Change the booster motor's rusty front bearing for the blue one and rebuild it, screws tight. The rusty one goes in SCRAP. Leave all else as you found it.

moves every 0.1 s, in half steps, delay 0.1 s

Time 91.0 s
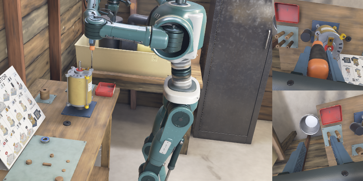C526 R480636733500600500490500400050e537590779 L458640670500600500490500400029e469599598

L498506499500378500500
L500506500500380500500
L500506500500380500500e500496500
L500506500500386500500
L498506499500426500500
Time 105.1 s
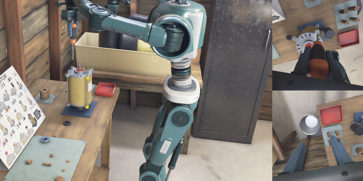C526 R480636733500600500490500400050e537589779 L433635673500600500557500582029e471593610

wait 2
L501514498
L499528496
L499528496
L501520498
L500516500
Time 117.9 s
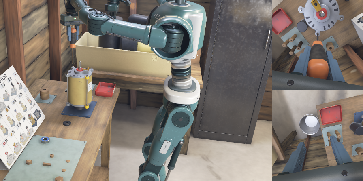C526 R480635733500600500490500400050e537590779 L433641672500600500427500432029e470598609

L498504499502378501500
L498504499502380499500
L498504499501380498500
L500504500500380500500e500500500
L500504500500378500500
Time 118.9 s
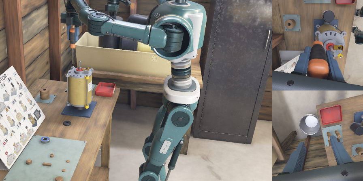C526 R480635733500600500490500400050e537589779 L433641673500600500598500479029e470599609

hold
L500504500500496500500
hold
hold
L498494499
L500486500500508500500
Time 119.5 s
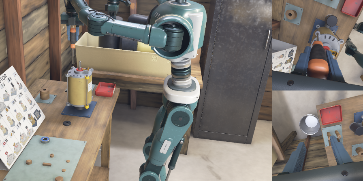C526 R480636733500600500490500400050e537589779 L433641672500600500600500501029e470599609

L500484500500548500500
L500492500499594502500
L500498500498616501500
L500500500498618499500e502496499
L500500500498620499500
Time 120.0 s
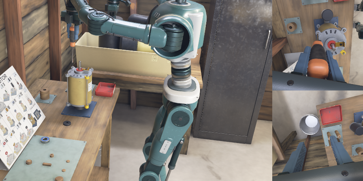C526 R480636733500600500490500400050e537589779 L433639672499600500585501448029e470598609

L501498498500618500500
L500498500500620500500e501494498
L500500500500618500500
L500500500500618500500
L500500500498620501500
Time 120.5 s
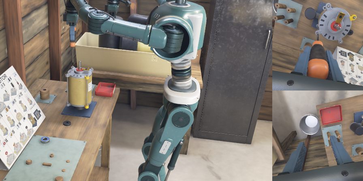C526 R480636733500600500490500400050e537590779 L433639672500600500494500400029e471597609

L498500499498620501500e502494499
L500500500500620500500
L500498500500620500500
L500500500499620502500
L500500500499620502500e501494498
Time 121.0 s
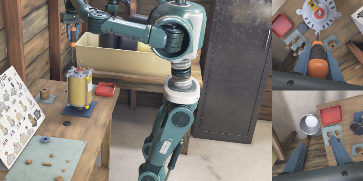C526 R480636733500600500490500400050e537590779 L433639672500600500409500459029e471597609

L500500500498620499500
L500500500498620499500
L502502501499620502500
L500502500499618502500e499498498
L500502500500620500500
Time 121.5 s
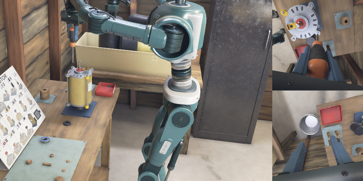C526 R480636733500600500490500400050e537590779 L433639672500600500421500562029e471597609

L500502500500620500500
L500504500500612500500
L500508500500572500500
L500514500500518500500
L500510500500456500500e498498499
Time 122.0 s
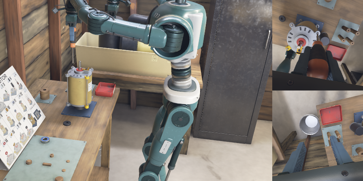C526 R480636733500600500490500400050e537590779 L433640672500600500505500600029e470598609

L500506500500408500500e501494498
L500506500500386500500
L498506499501380498500
L498506499501378498500
L500506500501378498500
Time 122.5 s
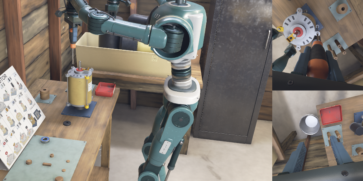C526 R480636733500600500490500400050e537590779 L433641672500600500436500577029e470597609

L500506500500380500500e499500498
L500506500500378500500
L498506499502378499500
L498506499502380499500
L498506499501380498500e499500502
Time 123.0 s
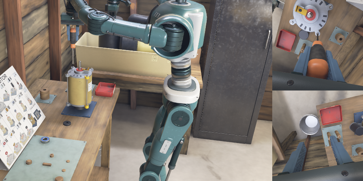C526 R480636733500600500490500400050e537589779 L433641672500600500402500479029e470598608

L500506500500380500500
L500506500500378500500
L498506499500378500500
L498506499502378499500
L498506499502380501500e499500496
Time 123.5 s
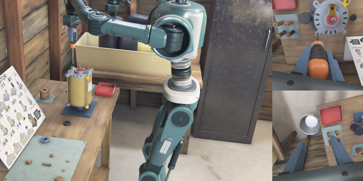C526 R480636733500600500490500400050e537589779 L433641672500600500473500404029e470599609

L498506499500380500500
L498506499500380500500
L498504499500378500500
L498504499500378500500e502504501
L498504499500378500500
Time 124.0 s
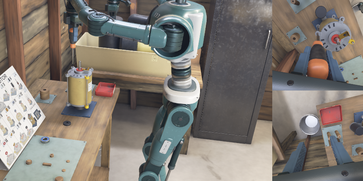C526 R480636733500600500490500400050e537589779 L433641672500600500573500431029e470599609

L500504500500388500500
L500504500500428500500
L500506500500470500500
hold
hold
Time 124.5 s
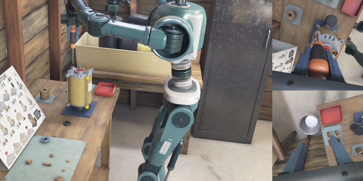C526 R480635733500600500490500400050e537590779 L433641672500600500600500500029e470600609

L498494499
L500486500500508500500
L500484500500548500500
L502492501499592502500
L500498500499614502500
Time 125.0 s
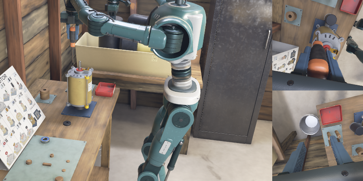C526 R480636733500600500490500400050e537590779 L433639672500600500599500487029e471599609

L500500500498618499500e502494499
L498500499498620499500
L500498500500620500500
L500498500500620500500
L500500500498620501500e501494498
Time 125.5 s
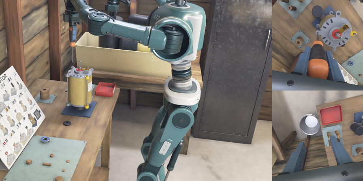C526 R480636733500600500490500400050e537591779 L433638672500600500536500407029e471598609

L500502500498618501500
L500500500500618500500
L500502500500620500500
L500500500498620499500e501494502
L500500500498620501500
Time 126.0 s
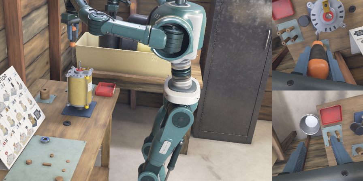C526 R480636733500600500490500400050e537590779 L433639672500600501435500424029e471598609

L500498500499620502500
L500500500500620500500
L500500500498620499500
L500500500498620499500e501494502
L502502501499618502500
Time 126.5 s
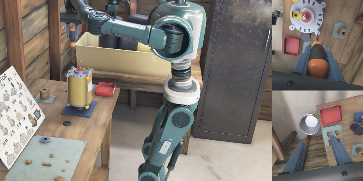C526 R480636733500600500490500400050e537590779 L433639672500600500403500523029e471598609

L500502500500618500500
L500502500500620500500
L500502500500620500500e501496498
L500504500499612502500
L500508500499572502500
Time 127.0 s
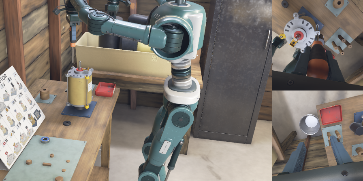C526 R480636733500600500490500400050e537590779 L433639672500600500475500597029e471598609

L500512500500520500500
L500510500501456498500
L500506500501408498500
L500506500500384500500e500504500
L500506500500378500500
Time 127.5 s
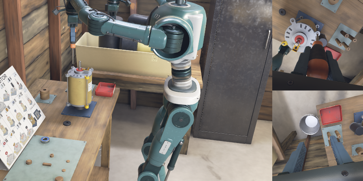C526 R480636733500600500490500400050e537590779 L433640672500600500474500597029e470599609

L500506500501378498500
L498506499501378498500e501500496
L500506500501378498500
L500506500500378500500
L500506500500380500500
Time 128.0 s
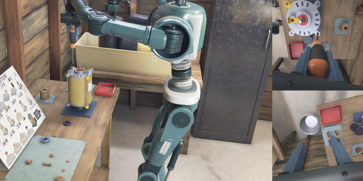C526 R480635733500600500490500400050e537590779 L433640672500600500402500522029e471598609

L498506499502378499500e499502496
L498506499502378499500
L500506500500378500500
L499506502500378500500
L498506499500378500500
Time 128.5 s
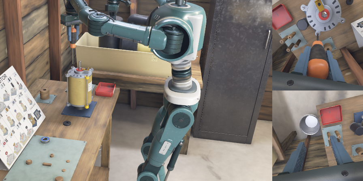C526 R480636733500600500490500400050e537591779 L433640672500600500435500424029e471599609

L498506499502378501500e499504498
L498506499502380501500
L498506499502378501500
L498506499500378500500e500502500
L498506499500378500500
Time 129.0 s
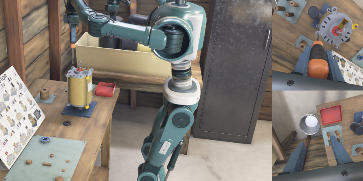C526 R480636733500600500490500400050e537591779 L433640672500600500537500407029e470600609

L498506499500378500500
L498506499500378500500
L498506499500386500500e499500502
L500506500500426500500
L500506500500470500500
